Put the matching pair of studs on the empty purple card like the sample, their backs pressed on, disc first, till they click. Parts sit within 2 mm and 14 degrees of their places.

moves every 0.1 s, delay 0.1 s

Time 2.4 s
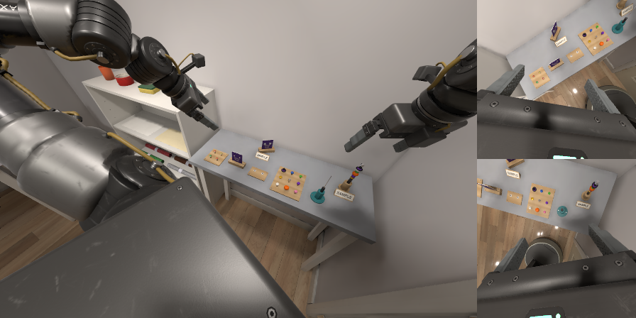C546 R586566327500594535600500500110e584481238 L482569372547579539533525409110e392504320 E549546

hold
B499500503
B495500511
B491500523
B486500536
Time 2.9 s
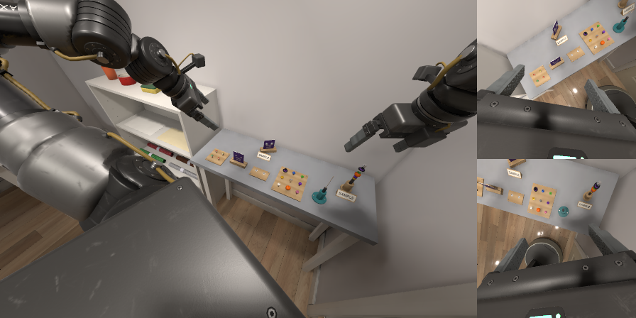C546 R586566326500594535600500500110e584481237 L482569372547579539533525409110e393504322 E549546

R496498499 L496499498 B482499547
Le500497496 B477499557
R498499500 L497499499 B474498565
B471498571
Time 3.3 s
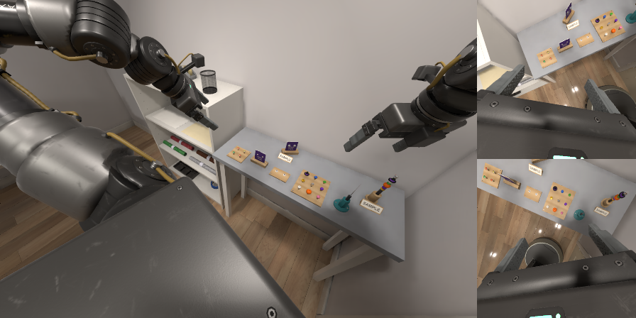C546 R586566327500594535600500500110e585481237 L482569372547579539533525409110e396504323 E549546

R499500499 B469498576
L499500499 B468498578
B467497582
R499499499 B467497582
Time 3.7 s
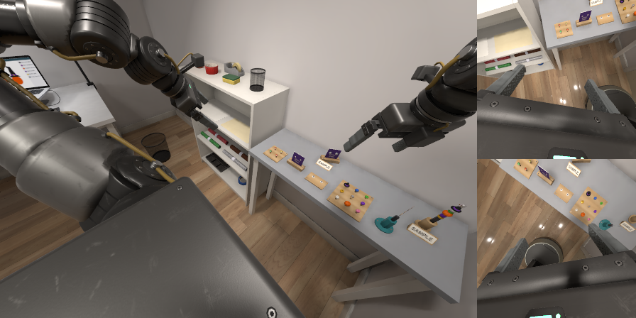C546 R586566327500594535600500500110e584481239 L482569372547579539533525409110e392504319 E549546

L500499499 B467498580
B469498575
B471498571
R502500499 B474498564
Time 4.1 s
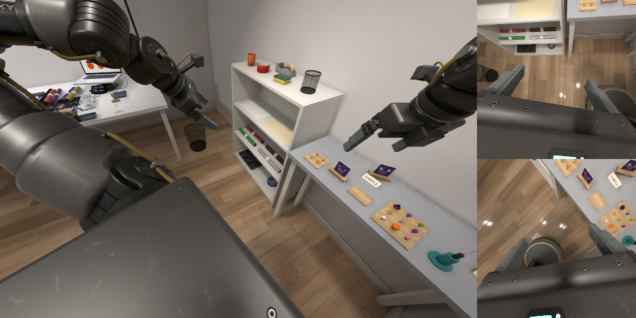C546 R586566327500594535600500500110e584481239 L482569372547579539533525409110e393504319 E549546

L502500500 B478499555
B481499546
R503501500 B485499536
L503500500 B490499525
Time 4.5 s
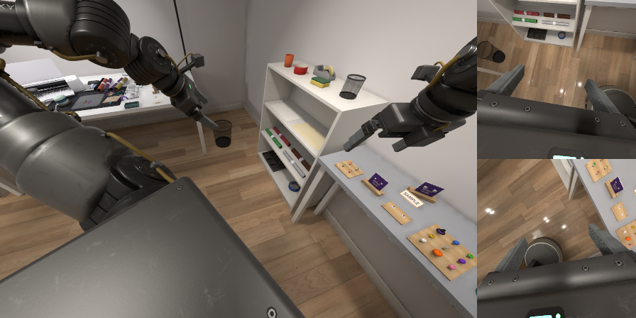C546 R586566327500594535600500500110e585481238 L482569372548579539533525409110e394504321 E549546

R502500499 B495499513
Le500503504 B501500505
R503501500 B510500501
B520500502
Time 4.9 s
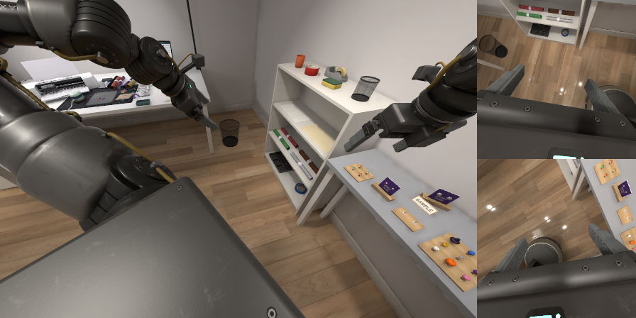C545 R586566327500594535600500500110e585481239 L482569372548579539533525409110e393505321 E549546

L503501502 B530500504
B539500506
B548500507
B555500508
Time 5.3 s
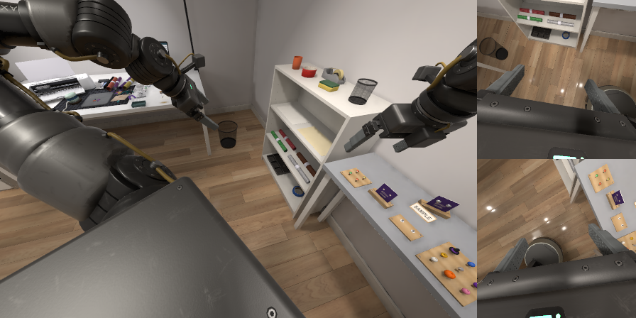C545 R586566327500594535600500500110e585481239 L482569372547579539533525409110e393505321 E549546

B560500509
B566500509
B569501509
B572501509
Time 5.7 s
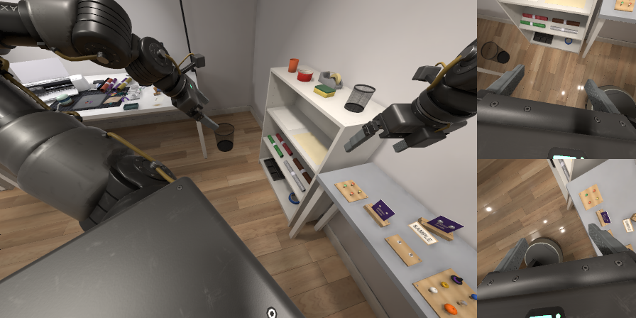C546 R586566327500594535600500500110e585481239 L482569372547579539533525409110e393505321 E549546

B572500507
B572500506
B569500508
B566501509
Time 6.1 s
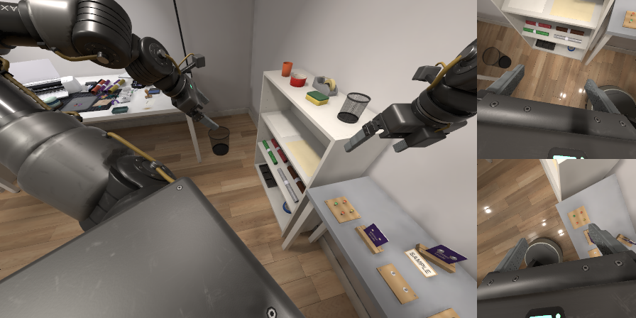C546 R586566326500594535600500500110e584481238 L482569372547579539533525409110e392505320 E549546

B561500507
B555500506
B546500504
B538500505
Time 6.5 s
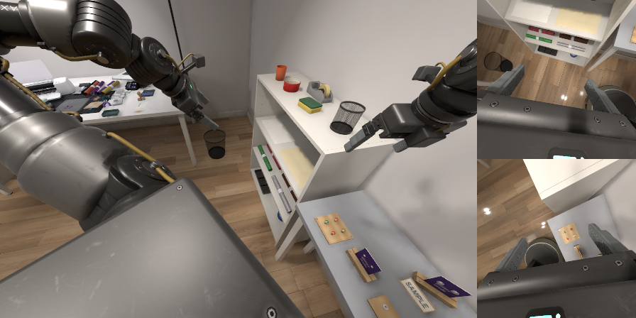C546 R586567326500594534600500500110e584481238 L482569372547579539533525409110e392505320 E549546

B528500504
B519500503
hold
hold
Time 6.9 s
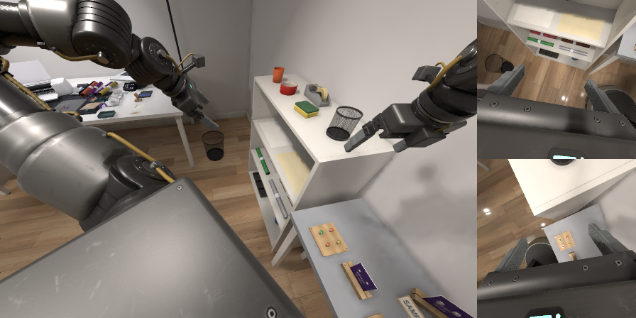C546 R586566326500594535600500500110e584481238 L482569372547579539533525409110e392504320 E549546

hold
hold
hold
hold
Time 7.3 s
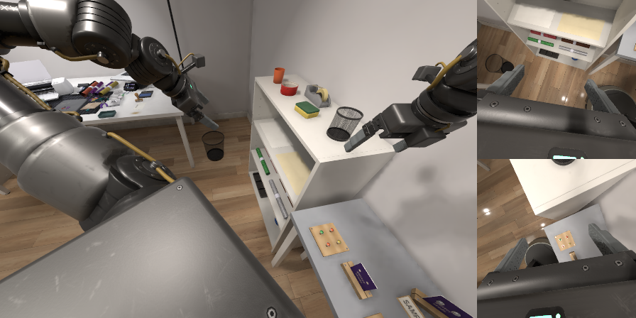C546 R586566327500594535600500500110e585481239 L482569372547579539533525409110e393505321 E549546

hold
hold
hold
R500499499 L500499499
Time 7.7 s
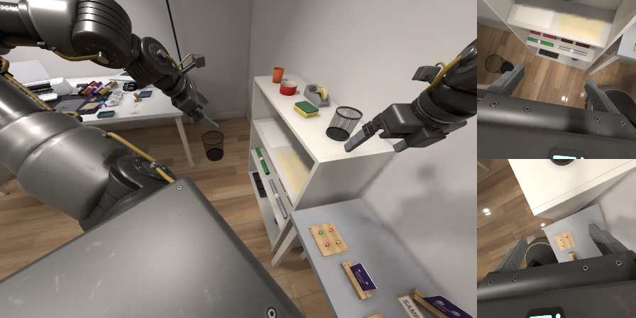C546 R586566327500594535600500500110e584481239 L482569372547579539533525409110e393505321 E549546

R501496500e500496500 L500496500e500496500
R501490500e500490500 L501490500e500490500
R500483500e500483500 L500483500e500483500
R499478499e500479500 L500478499e500479500
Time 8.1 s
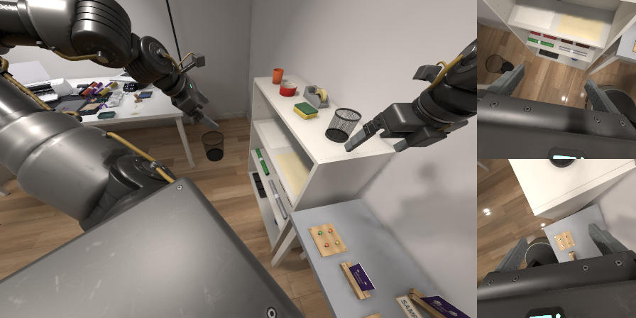C546 R586566326500594535600500500110e584480238 L482569372547579539533525409110e392504320 E549546

R500473499e499476499 L500473499e500476498
R500474500e499477499 L500473500e500476498
R500475500e499478499 L500475500e500477498
R500478500e500479500 L500479500e500478500
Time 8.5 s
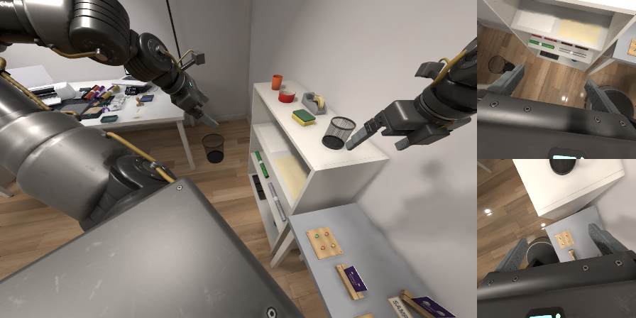C546 R586564327500594535600500500110e584480238 L482567372547579539533525409110e393504320 E549546

R500479500e500479500 L500480500e500479500
R500481500e501480501 L500480500e500480501
R500479500e500479500 L500478500e500479500
R500478499e500478500 L500478500e500478500
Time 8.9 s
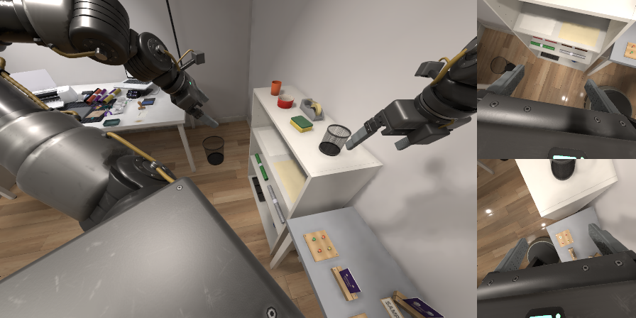C546 R586564327500594535600500500110e584481238 L482567372547579539533525409110e393505319 E549546

R501477499e500477500 L500477499e500478500
R500478500e500478500 L500478499e500478500
R500478500e500478500 L500478500e500478500
R500480500e500479500 L500480500e500479501
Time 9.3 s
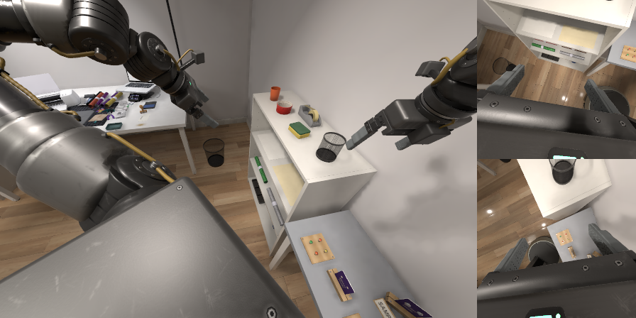C546 R586564327500594535600500500110e584480238 L482567372547579539533525409110e393504320 E549546

R501479500e500478500 L500479500e500479501
R500478500e500478500 L500478500e500478500
R500478499e500478500 L500478500e500478500
R500479499e501478500 L500479499e500478501
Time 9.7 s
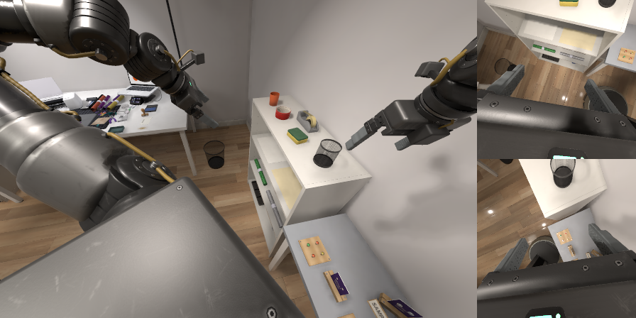C546 R586565327500594535600500500110e584480238 L482567372547579539533525409110e393504319 E549546

R500483500e501479502 L500483499e500480503
R500489500e501485502 L500489500e500486503
hold
L501499500
